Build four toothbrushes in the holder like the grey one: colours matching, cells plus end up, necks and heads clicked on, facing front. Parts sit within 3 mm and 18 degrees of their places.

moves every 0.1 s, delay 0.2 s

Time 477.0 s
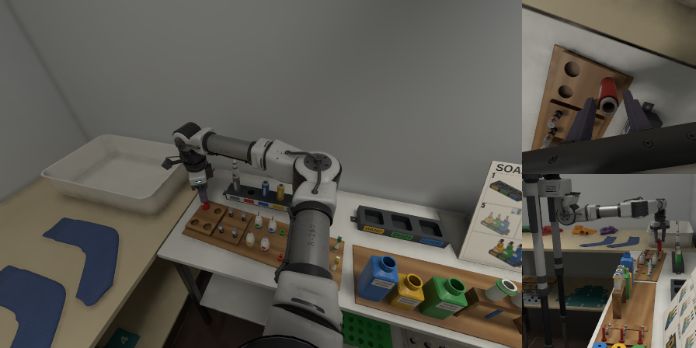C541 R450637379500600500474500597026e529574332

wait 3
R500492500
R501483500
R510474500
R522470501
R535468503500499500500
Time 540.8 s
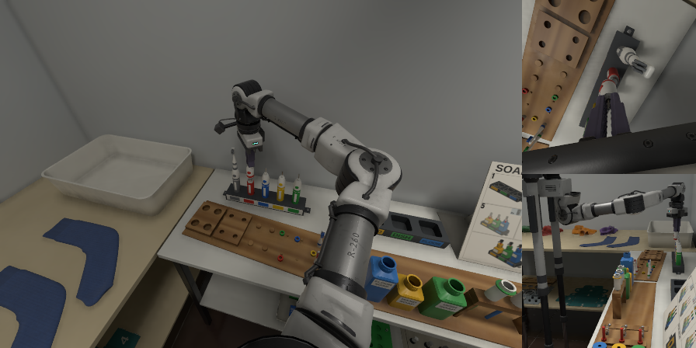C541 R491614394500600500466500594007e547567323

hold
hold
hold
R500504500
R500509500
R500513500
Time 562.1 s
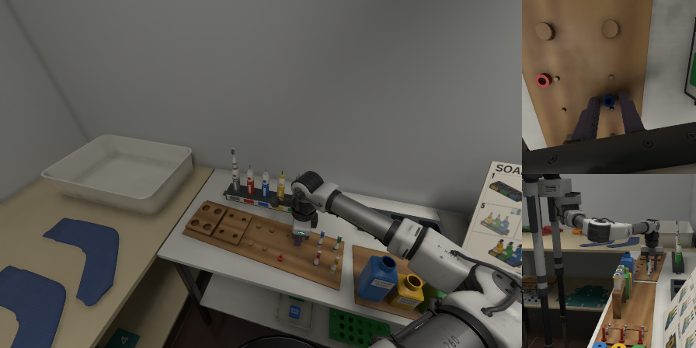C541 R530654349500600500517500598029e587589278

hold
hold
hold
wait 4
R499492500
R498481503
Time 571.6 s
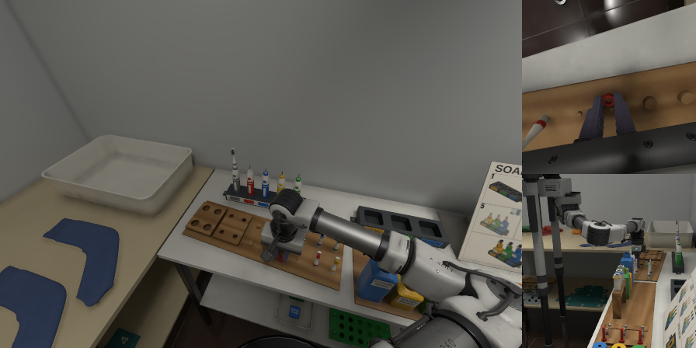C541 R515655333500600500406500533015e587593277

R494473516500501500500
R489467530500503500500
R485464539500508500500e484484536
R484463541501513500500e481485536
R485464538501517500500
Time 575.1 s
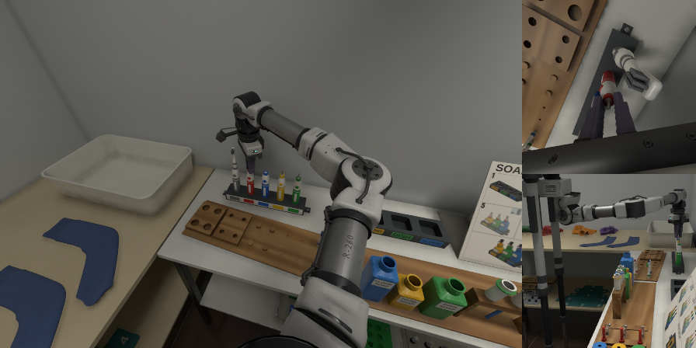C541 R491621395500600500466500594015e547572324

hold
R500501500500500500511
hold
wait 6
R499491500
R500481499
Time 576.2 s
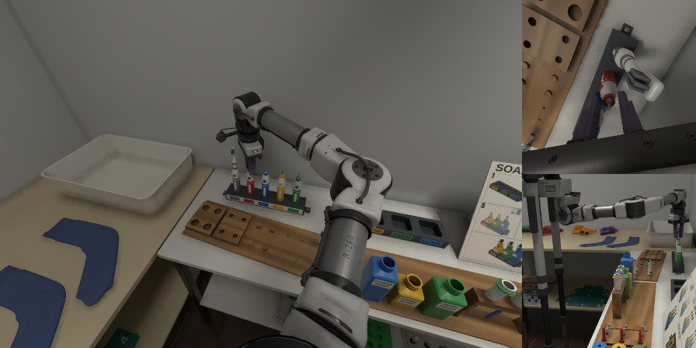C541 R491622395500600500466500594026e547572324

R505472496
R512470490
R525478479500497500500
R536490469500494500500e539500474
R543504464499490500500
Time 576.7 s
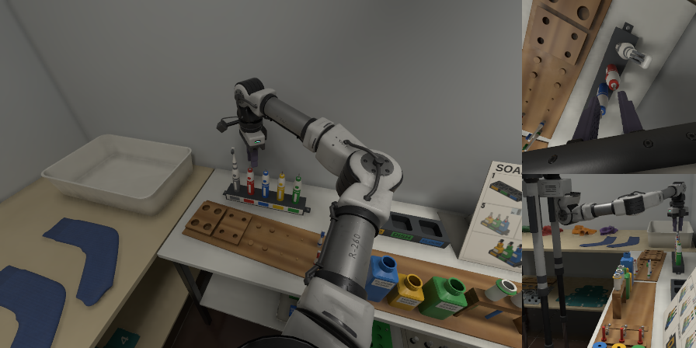C541 R496610391500600500465500593026e552566320

R542513464499485500500
R539516467499482500500
R536515469499481500500
R534514471499481500500
R532514472499481500500
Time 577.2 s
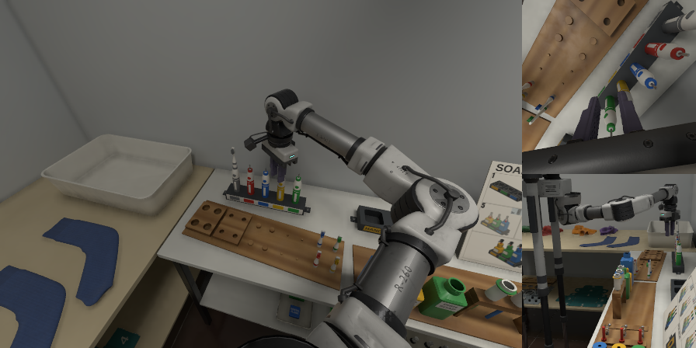C541 R516614373500600501442499581026e573571302

R531514473499481500500
R532514473499481500500
R534514472499481500500
R536515470500481500500
R538516467500483500500
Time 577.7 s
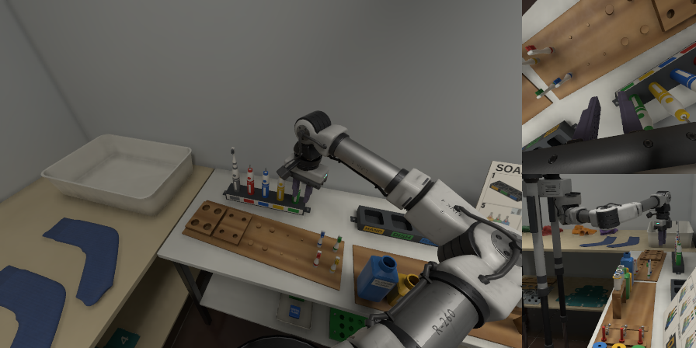C541 R534621359500600500418500557026e585576284

R540517465499485500500
R539516467499489500500e513515454
R534514471499494499500
R524511480
R515508488
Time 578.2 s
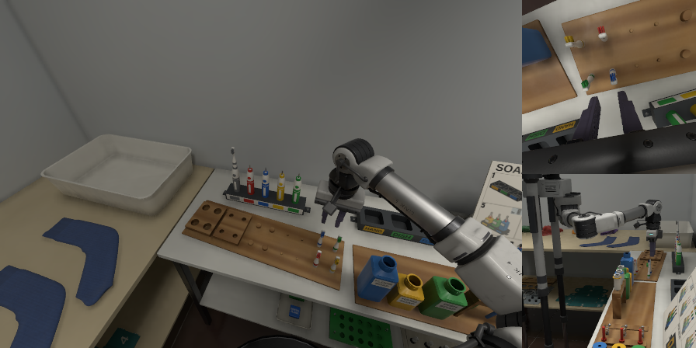C541 R555630341500600500407500536026e593583261

R506505495500500500500
R502502498
hold
hold
hold
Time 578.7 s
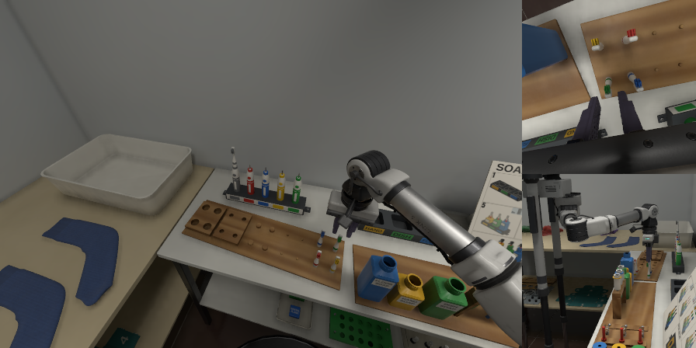C541 R557631339500600500407500536026e594584256

R500505501
R501512502
R501521501
R501527500
R500527500
R500522500
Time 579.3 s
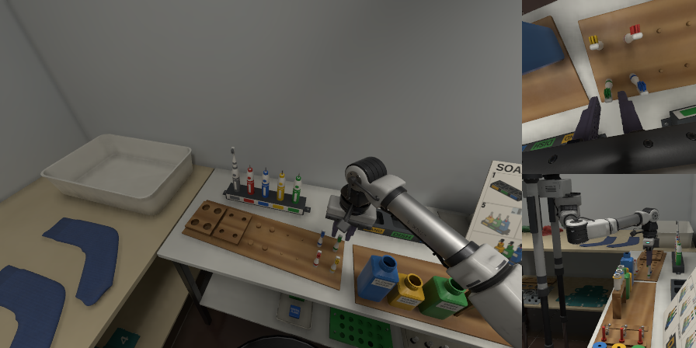C541 R558641340500600500407500536026e593588256

R500515500
R500509500
R500504500
hold
hold
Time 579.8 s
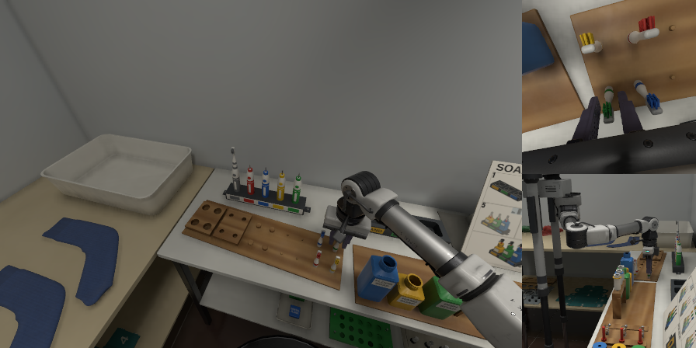C541 R558646340500600500407500536026e593591255

R500500500500500500474
hold
hold
hold
hold
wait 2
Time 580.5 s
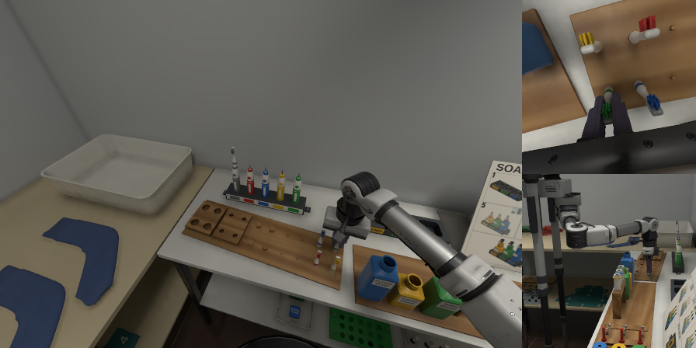C541 R558646340500600500407500536010e593591255

hold
R500491500
R499481502e500494503
R496470512
R492463524
R489458531500499500500
R487455533
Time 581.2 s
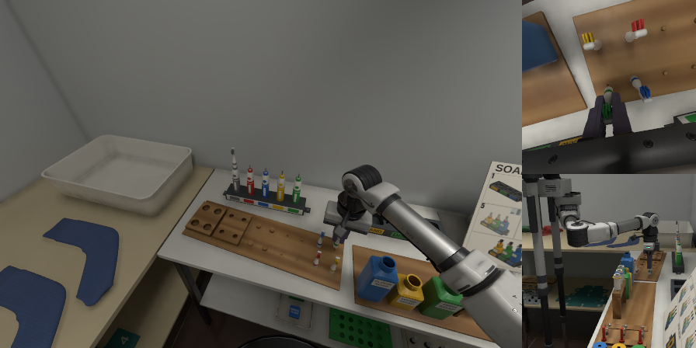C541 R556636345500600500407500536010e593587261

R486454533500498500500e489461536
R485454534500498500500e486458535
R483454533501497499500e483463534
R481456533501497500500e480464532
R478464536500497500500e475464535
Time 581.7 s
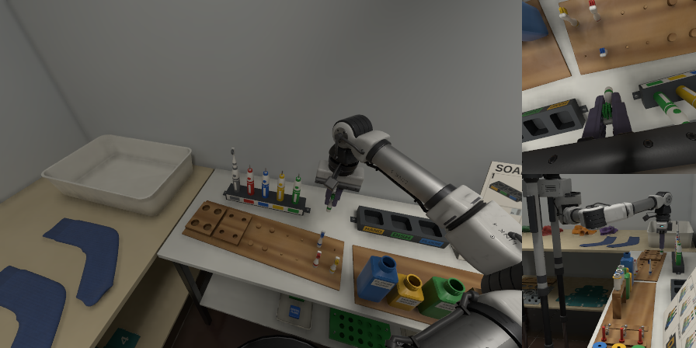C541 R549615360500600499406500533010e586569280

R473475540500497500500
R471491540
R472503535501498500500
R480510524
R488510513
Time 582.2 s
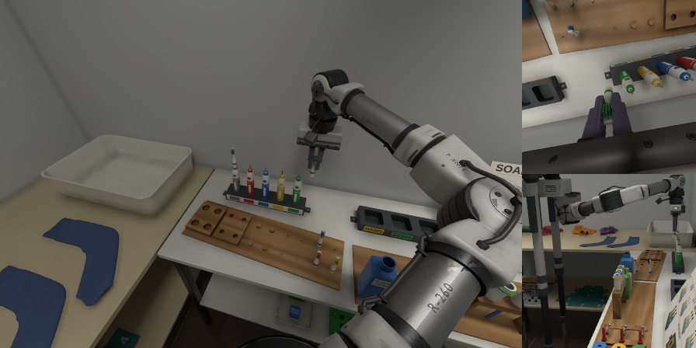C541 R536602379500600499404500528010e573559299

R495507506
hold
hold
hold
hold
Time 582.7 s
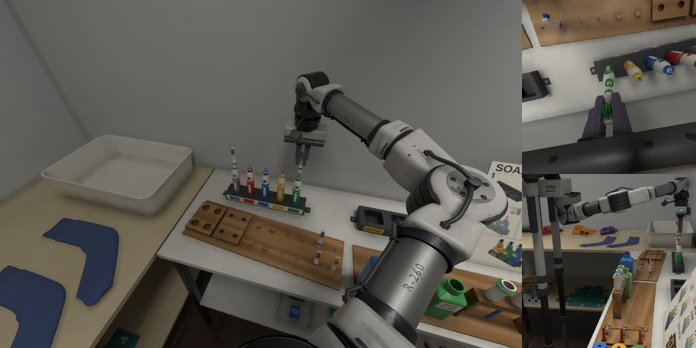C541 R531605384500600500404500528010e570560303

hold
R500503500
R499507500
R499509500
R500509500
R500509500
R500509500
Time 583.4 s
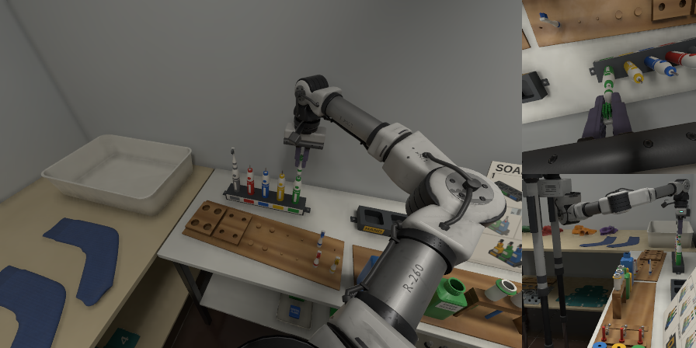C541 R531608384500600500404500528010e571562303

R500511500
R500512500
R501512500
R501515500
R501516500
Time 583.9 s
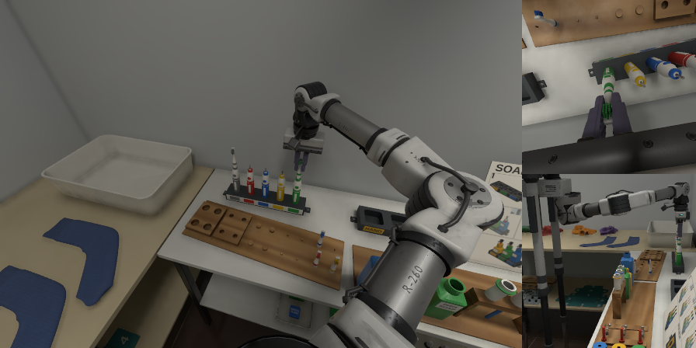C540 R531611384500600500404500528010e571564303

R500515500
R501516500
R501516501
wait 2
R501508501
R501502501499500500513
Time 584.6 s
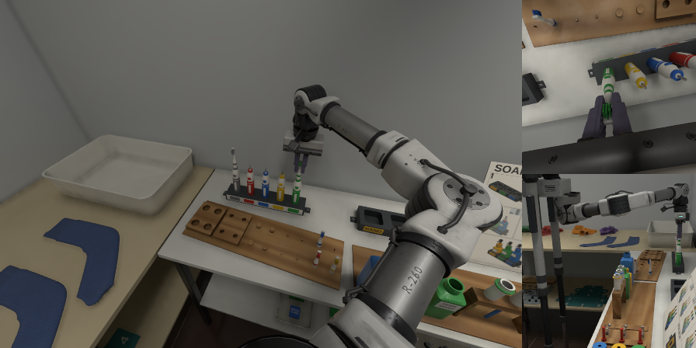C540 R531612385500600501404500528010e572564303

R501501501
R500501500
hold
hold
hold
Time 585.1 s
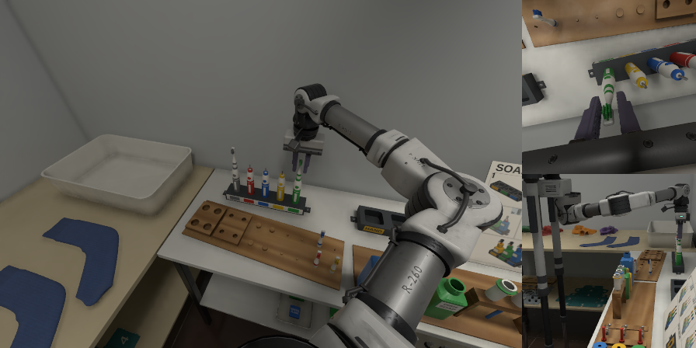C541 R531612384500600500404500528023e571564303

R500492500
R500482500
R500468500
R500461498500500500503
R504463487
R509473473
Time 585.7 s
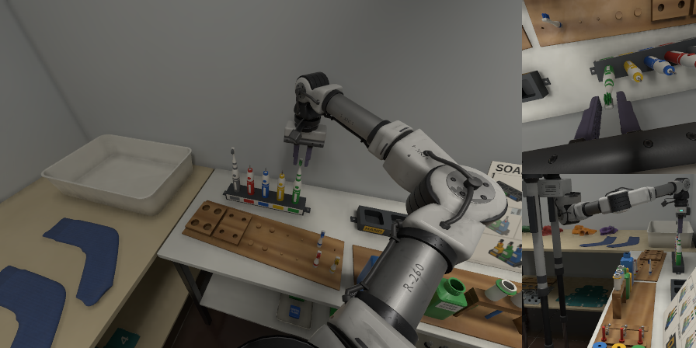C541 R531601384500600500404500527023e570558302

R514488459500501500500
R515501451500502500500
R515518451499503500500
R515529455499503500500
R514536458
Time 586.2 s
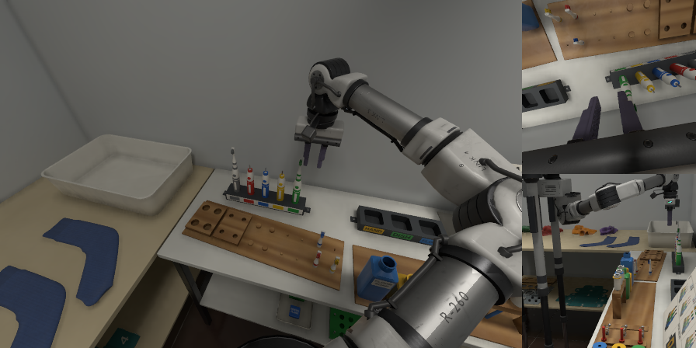C540 R538596364500600501405500530026e581556285

R514537458499502501500
R513537458499503501500
R513537458499503500500
R513536458499502500500
R513535459
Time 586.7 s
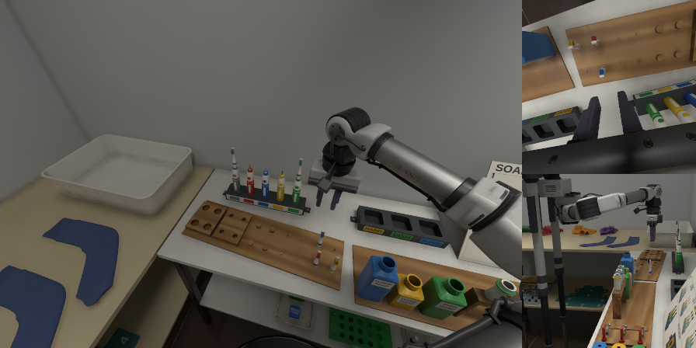C541 R546617340500600500406500535026e591566264

R511532462500501501500
R510528467
R507521477
R504513486
R502506494
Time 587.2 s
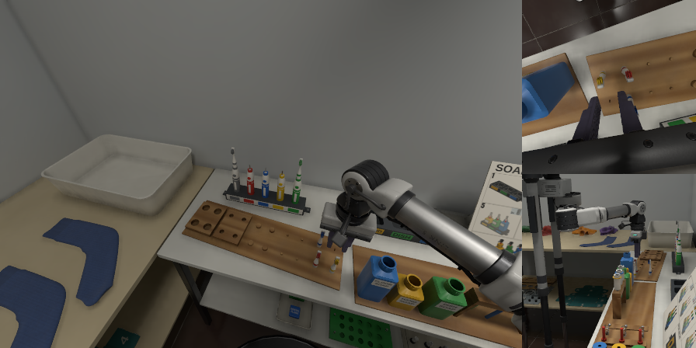C541 R551630325500600501407500536026e594575244

R501502498
hold
hold
R502507501
R503515502
R502523501
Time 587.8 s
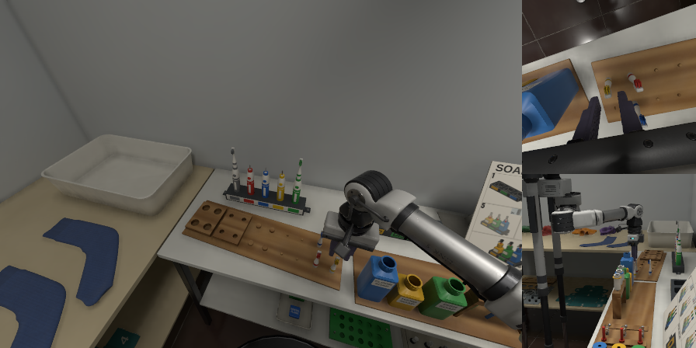C541 R551632323500600500407500536026e594576242

R500525500
R499520500
R500513500
hold
R500502500
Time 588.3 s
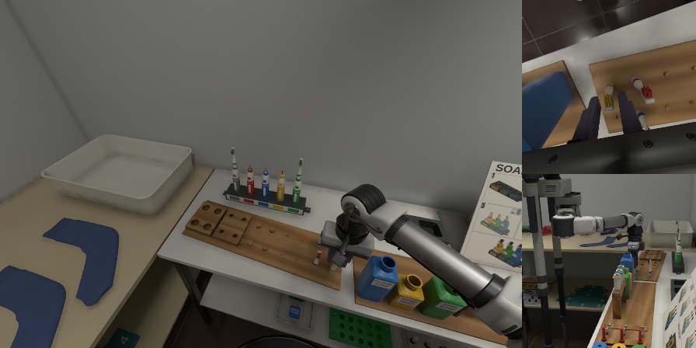C541 R552643324500600500407500536026e594581243

hold
R500500500500500500474
hold
hold
hold
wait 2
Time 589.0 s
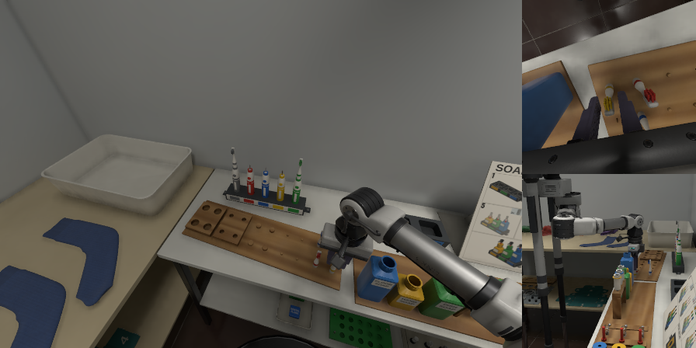C541 R552643324500600500407500536016e594581242

hold
hold
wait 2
R500492500
R499482501
R498467503
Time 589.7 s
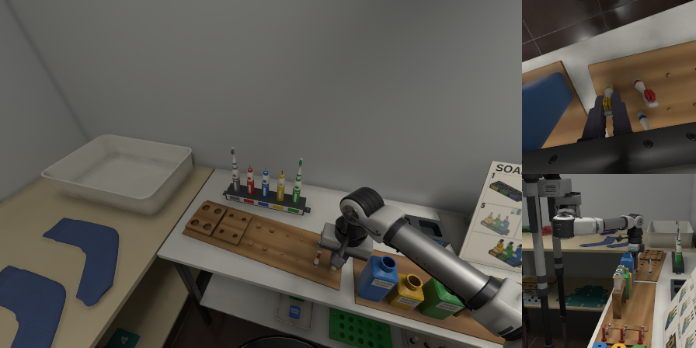C541 R552642324500600500407500536010e594581242

R497457507
R493457515
R488464523
R483471534
R479474541500499500500
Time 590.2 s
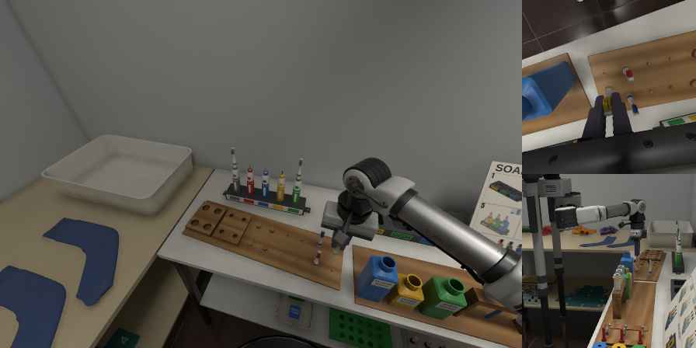C541 R548622331500600500407500536010e594570250

R477474545500498499500
R477474545501498499500
R476474546501497500500
R477475546501497500500
R477475546501497500500
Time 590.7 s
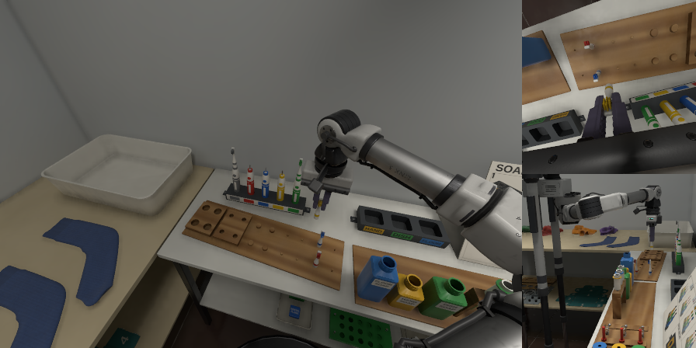C541 R537609352500600500405500533010e587562276

R477475546501498500500
R476478546501498500500
R476483547501498499500
R477494544
R480504539
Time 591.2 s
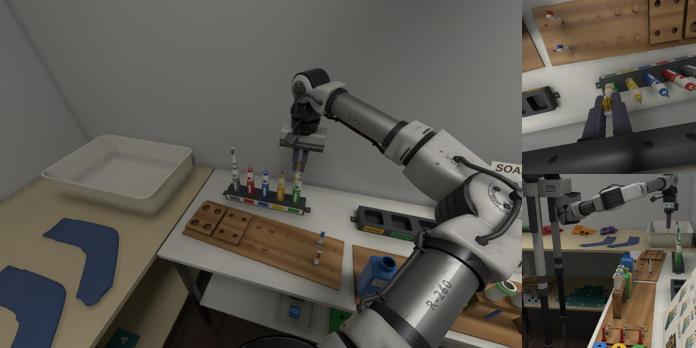C541 R524598375500600500404500528010e572556299

R487510527
R493511515
R498507506
hold
hold
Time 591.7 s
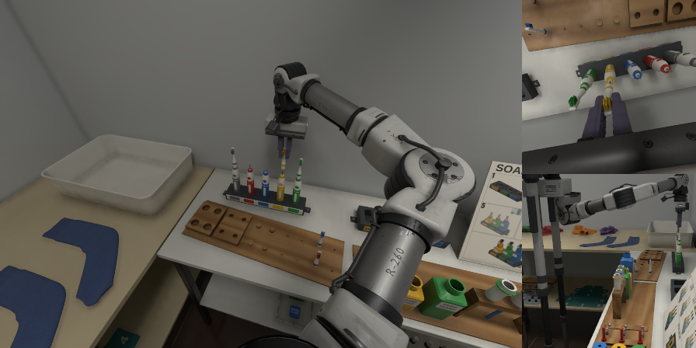C541 R518601388500600500404500528010e563557309

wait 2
R500504500
R499507500
R499509500
R500509500
R501510500
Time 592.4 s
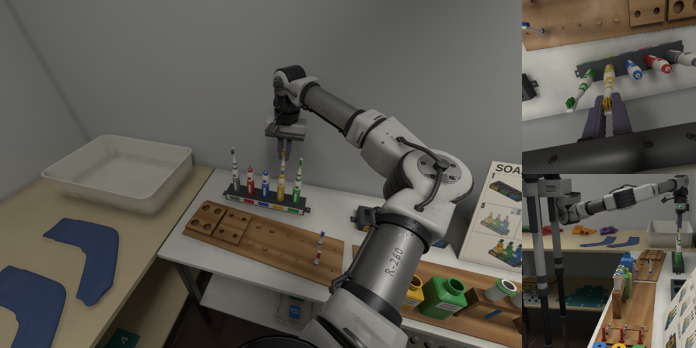C541 R518603388500600500404500528010e563559309

R500510500
R500510500
R500513500
R500513500
R500514500
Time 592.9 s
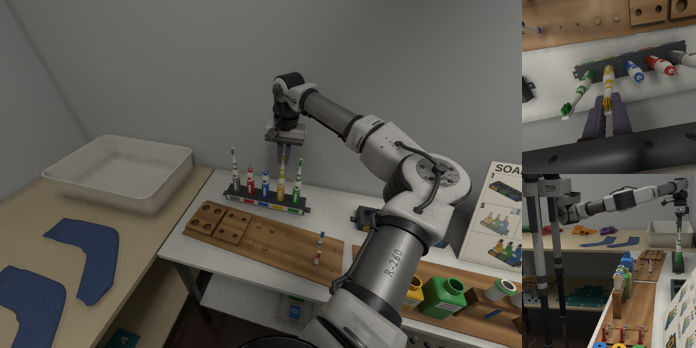C540 R518607388500600501404500528010e564561310

R501517500
R501518501
R501515501
R501515501499499500500
hold
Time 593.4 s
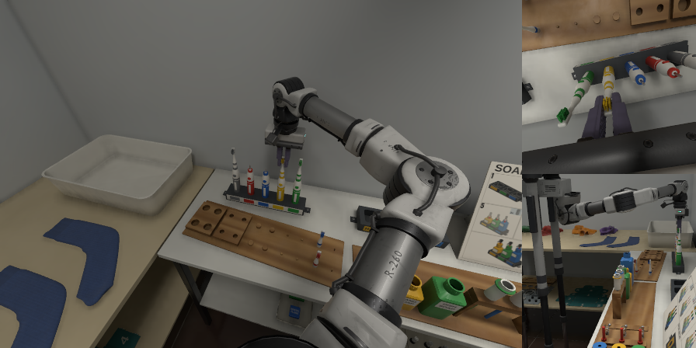C540 R518609388500600501404500528010e564562310

hold
R501507500
R501501500499500500513
R500500501
R500500500
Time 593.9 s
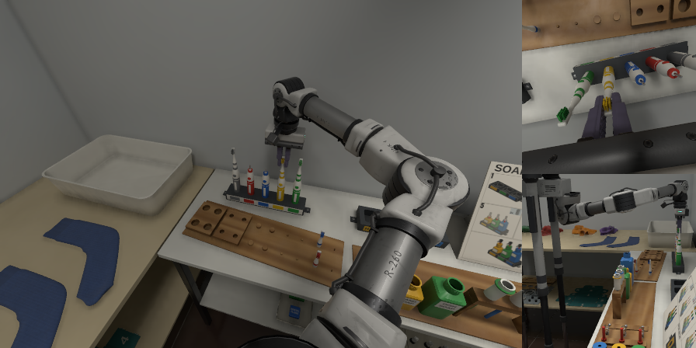C540 R518609388500600500404500527010e564561310

hold
hold
hold
R500492500
R500482500
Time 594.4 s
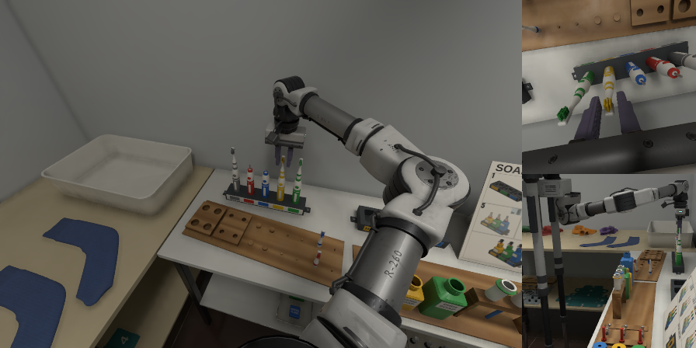C541 R518609388500600500404500527023e564561309

R501471499
R503466495
R512470482500501500500
R521482467
R527497459500502500500
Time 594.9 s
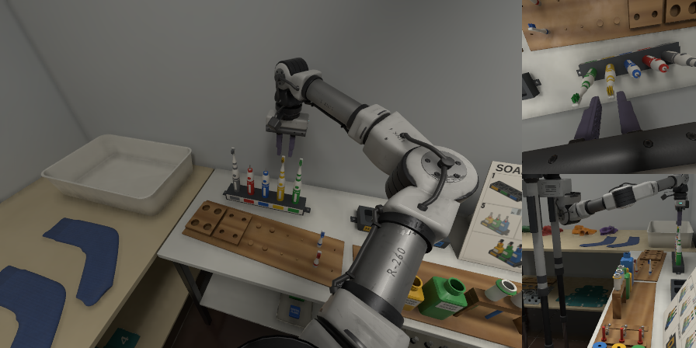C541 R521594383500600500404500528023e565555307

R527511458500503500500
R525527462499503500500
R522538466499503500500
R520543469499503500500
R520543469499503501500
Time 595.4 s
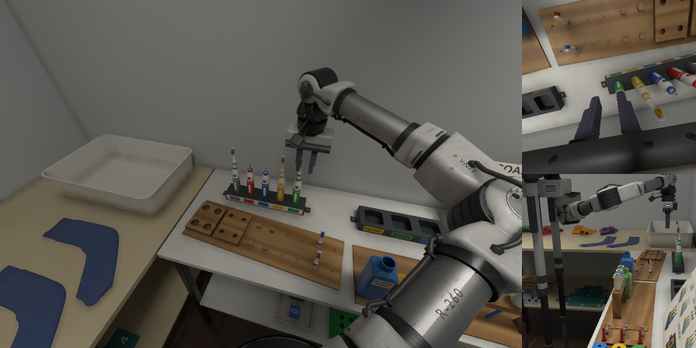C541 R534605363500600501406500533023e580558288

R520543469
R520542469
R518539472500501500500
R516533475
R511524482
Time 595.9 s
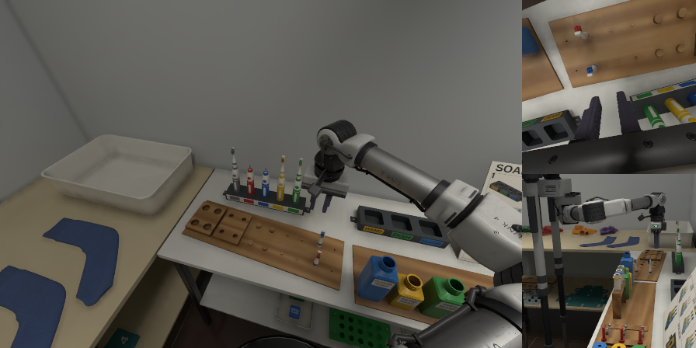C541 R544626348500600501407500536023e590570271

R506515490
R503507495
hold
R500500500
hold
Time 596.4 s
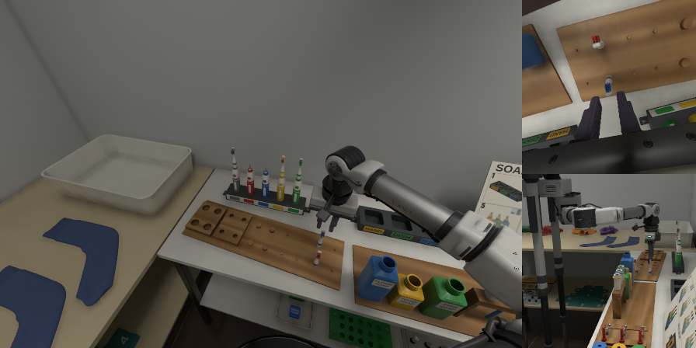C541 R547632344500600500407500536023e592573264

hold
hold
R500505500
R500512499
R499522499
R499527500
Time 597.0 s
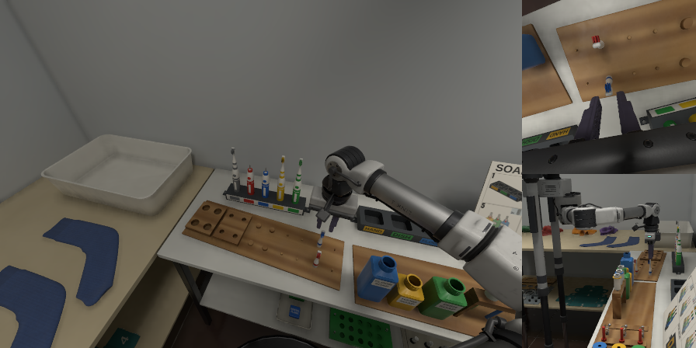C541 R546633344500600500407500536023e592574265

R500527500
R500522500
R500515500
R500509500
R500504500
